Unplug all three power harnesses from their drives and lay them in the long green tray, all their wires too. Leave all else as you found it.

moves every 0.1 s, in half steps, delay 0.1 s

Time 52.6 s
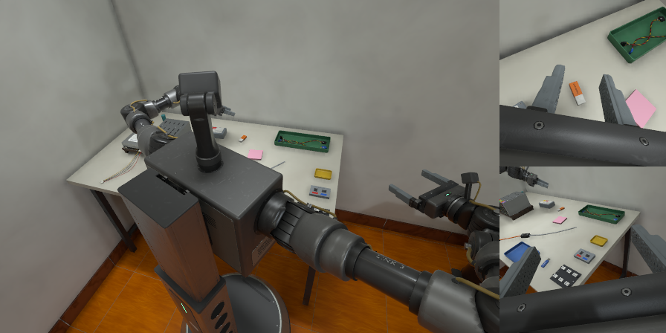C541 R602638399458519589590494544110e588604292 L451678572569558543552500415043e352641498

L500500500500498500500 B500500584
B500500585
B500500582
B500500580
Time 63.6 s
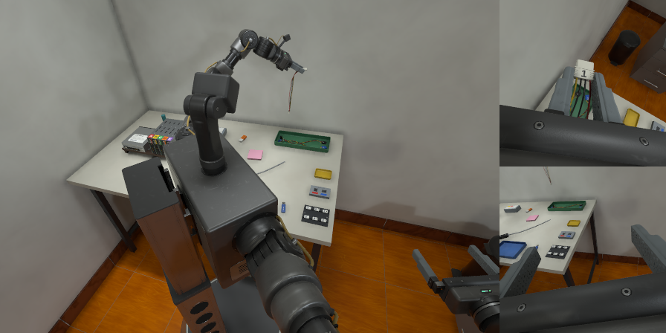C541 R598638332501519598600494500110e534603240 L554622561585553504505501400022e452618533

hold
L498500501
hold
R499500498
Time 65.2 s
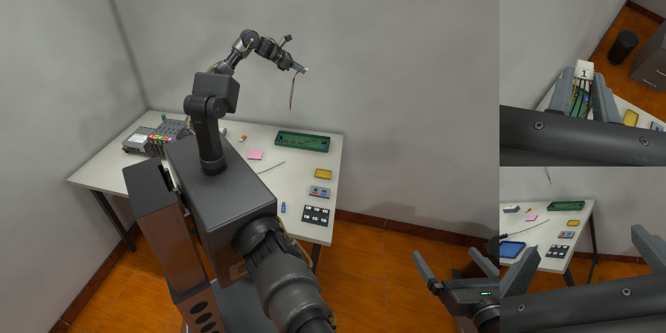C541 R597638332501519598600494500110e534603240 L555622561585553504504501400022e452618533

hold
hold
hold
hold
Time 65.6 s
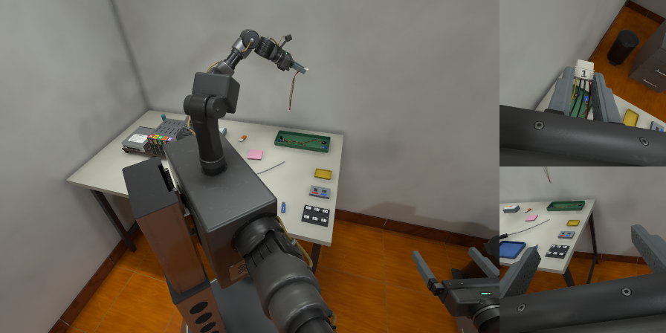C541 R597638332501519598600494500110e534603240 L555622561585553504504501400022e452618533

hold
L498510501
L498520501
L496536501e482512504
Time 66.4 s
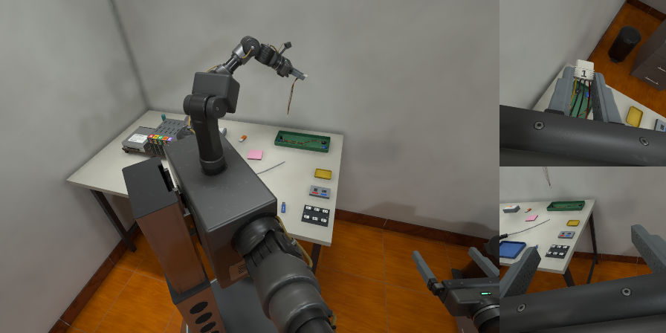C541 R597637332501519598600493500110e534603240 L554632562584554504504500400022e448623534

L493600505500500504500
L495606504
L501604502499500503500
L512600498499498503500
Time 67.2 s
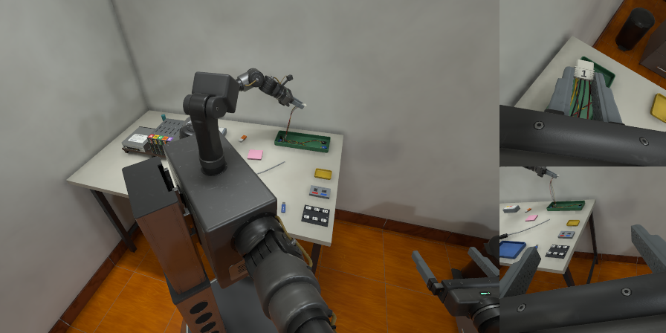C541 R597638332501519598600494500110e534603240 L558673561581558504505500400022e447642534

L567574484500500504500
L572574482500500506500
L573574479500498506500
L570576481500498506500
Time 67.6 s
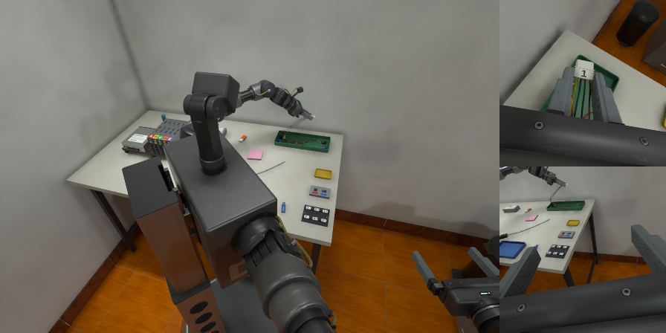C541 R597638332501519598600494500110e534603240 L570686558579561504505500400022e458646532

L562580483500500506500
L551582487500500506500
L543582488500498506500
L531576491502498506500
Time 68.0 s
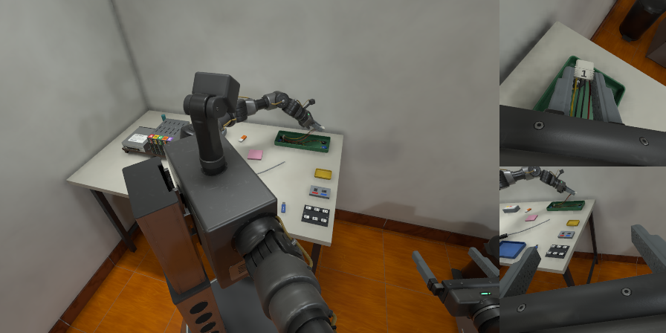C541 R597638332501519598600494500110e534603240 L584705555576565504505500400022e477654525

L523564494501500504500
L514552497500500504500
L510540498
L506528498
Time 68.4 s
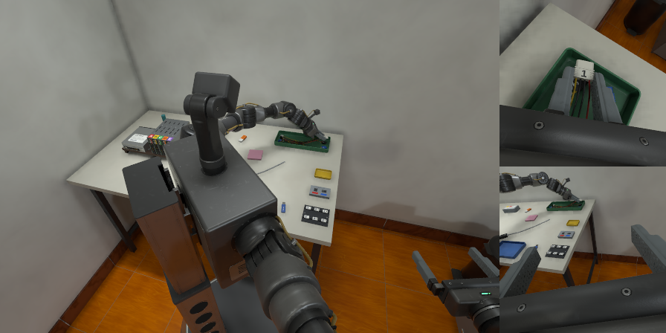C541 R597638332501519598600494500110e534603240 L588716554574567504505500400022e483657521

L502518499501500502500
L500508500
hold
hold
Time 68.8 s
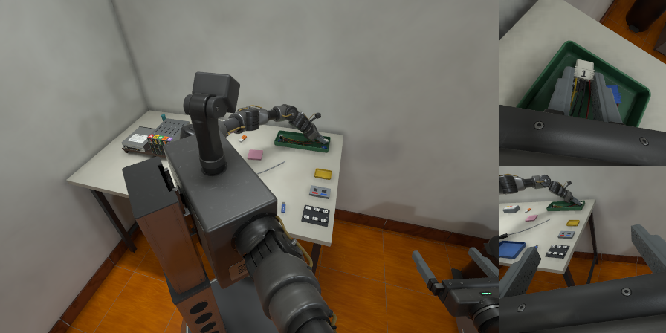C541 R597638332501519598600494500110e534603240 L589721553573568504506500400022e486658519

hold
hold
L498500501500500500511
hold
L500500500
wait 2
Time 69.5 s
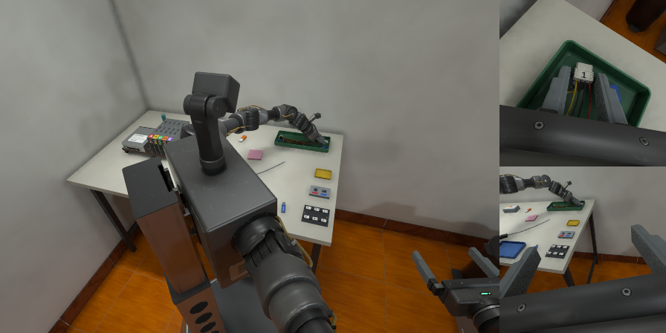C541 R597638332501519598600494500110e534603240 L589721553573568504506500400033e486658519

hold
L496488500
L491464499
L482440498499498498503
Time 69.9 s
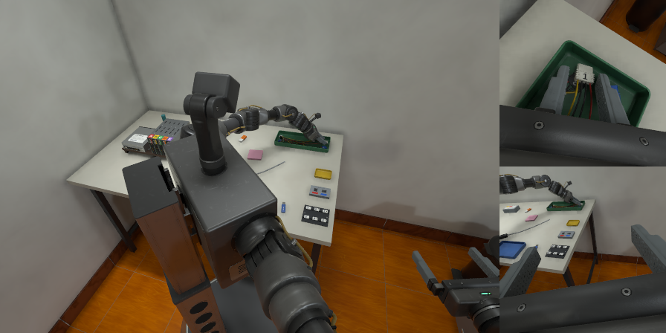C541 R598638332501519598600494500110e534603240 L589719553573568504506500400033e484657521

L476422492500496496500
L463416482500492494509
L453412466502488493500
L445416456501484491511
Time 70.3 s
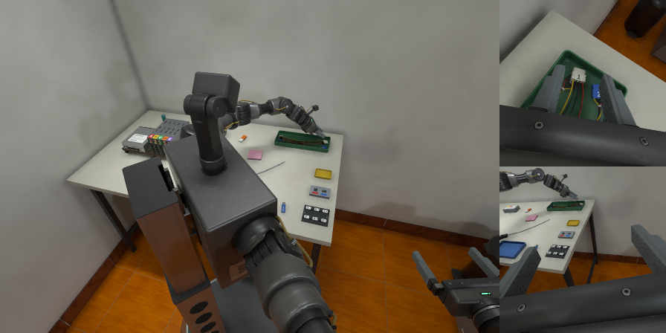C541 R597638332501519598600494500110e534603240 L583704551575566508510500401045e469653528

L441418450501480491500
L441420450501480491509
L443422449501480491500
L450432457501484491505
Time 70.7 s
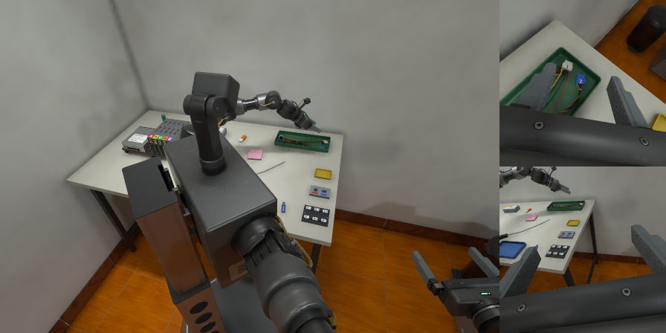C541 R597638332501519598600494500110e534603240 L571687541577561519524501403065e454650532

L462450467500488494500
L478468481499492496500
hold
hold
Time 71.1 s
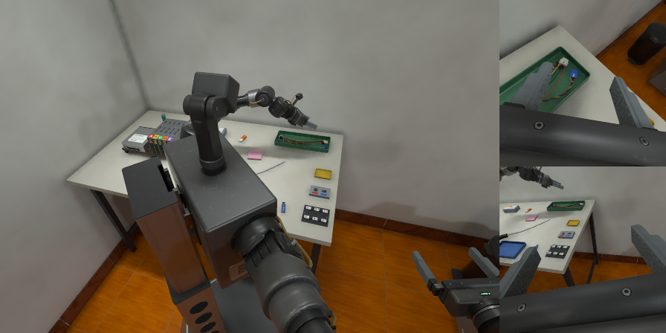C541 R597638332501519598600494500110e534603240 L564677535578557526532500405070e450647533

hold
hold
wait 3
L501500497
hold
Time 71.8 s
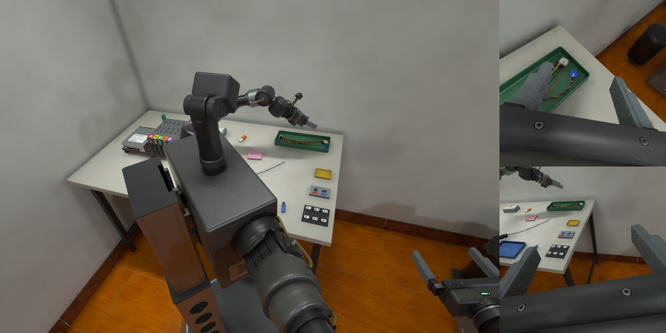C541 R597638332501519598600494500110e534603240 L564677535578558525531499405070e450647533

hold
hold
hold
hold
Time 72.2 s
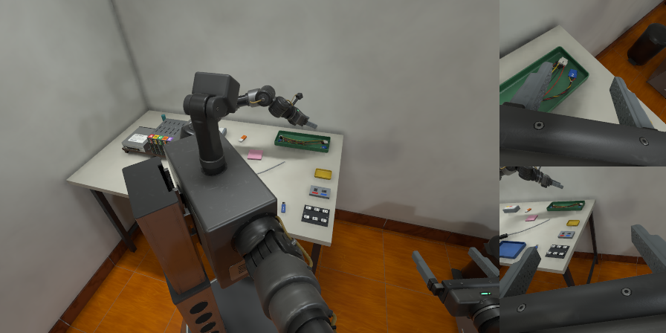C541 R597638332501519598600494500110e534603240 L564677534578558525531500405070e451647533

hold
hold
hold
hold
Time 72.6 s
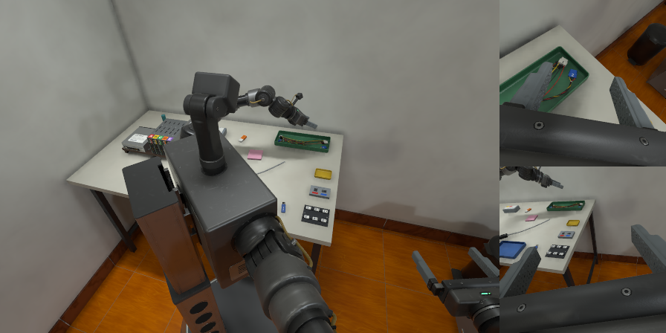C541 R597638332501519598600494500110e534603240 L564677534578558525531500405070e451647533

hold
hold
hold
hold
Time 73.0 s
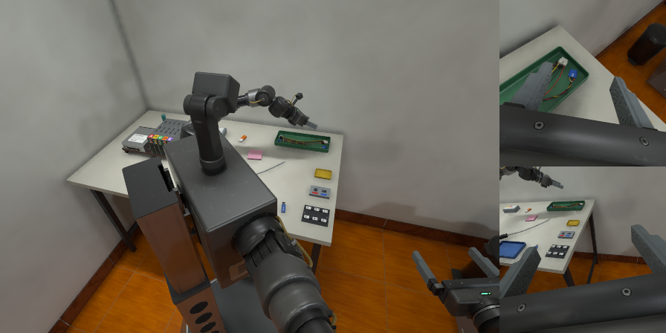C541 R597638332501519598600494500110e534603240 L564677534578558525531500405070e451647533

done
